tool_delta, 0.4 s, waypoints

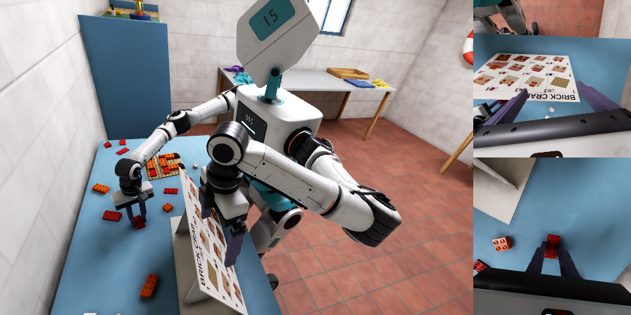R -294 756 574, 0 100 0, -79 0 -61, 31. L 10 463 327, 0 100 0, 47 0 -88, 128. Base. Camera 1533, 7 58 81, 99 -12 0

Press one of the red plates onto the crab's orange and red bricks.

R463479451500500499469 L500500500500500500500 B500500500
